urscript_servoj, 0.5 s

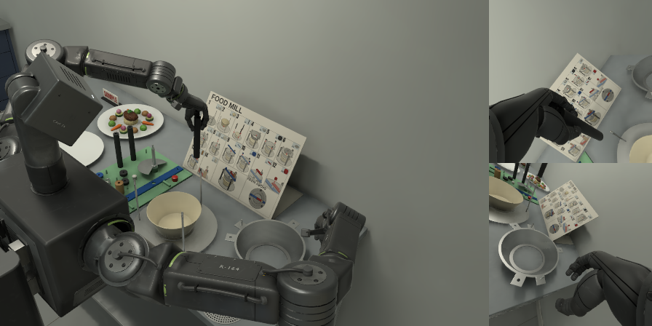R joints 119 69 -133 96 -64 39 151, 533 -340 210, 0 1 -100, 76 64 1, 40, tips 12 13 104, 20 65 105, 5 65 105, -9 34 56, -18 33 50. L joints 119 44 -114 103 83 -54 46, 573 148 317, 0 1 -100, -96 29 0, 12, tips 13 -28 104, 20 -54 105, 5 -51 105, -9 -35 47, -18 -35 43. Torso joints 840. Base. Camera -223 -688 1063, 62 50 -60, 66 -75 5
servoj([2.0781, 1.2084, -2.3229, 1.6781, -1.1146, 0.6789, 2.6433]) # right
rq_move(129) # right
set_thumb([0.012, 0.013, 0.104]) # right
set_index([0.020, 0.065, 0.105]) # right
set_middle([0.005, 0.065, 0.105]) # right
set_ring([-0.009, 0.034, 0.056]) # right
set_little([-0.018, 0.033, 0.050]) # right
servoj([2.0688, 0.7694, -1.9902, 1.7975, 1.4427, -0.9501, 0.8063]) # left
rq_move(217) # left
set_thumb([0.013, -0.028, 0.104]) # left
set_index([0.020, -0.054, 0.105]) # left
set_middle([0.005, -0.051, 0.105]) # left
set_ring([-0.009, -0.035, 0.047]) # left
set_little([-0.018, -0.035, 0.043]) # left
set_torso([0.840])
set_base([0.000, 0.000, 0.0000])

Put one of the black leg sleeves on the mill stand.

servoj([2.0782, 1.2099, -2.3227, 1.6787, -1.1140, 0.6789, 2.6420]) # right
rq_move(128) # right
set_index([0.020, 0.066, 0.105]) # right
set_middle([0.005, 0.066, 0.105]) # right
set_little([-0.018, 0.033, 0.049]) # right
servoj([2.0162, 0.7298, -1.9854, 1.8195, 1.3903, -0.9068, 0.8528]) # left
rq_move(255) # left
set_thumb([0.013, -0.039, 0.101]) # left
set_index([0.019, -0.048, 0.104]) # left
set_middle([0.005, -0.046, 0.103]) # left
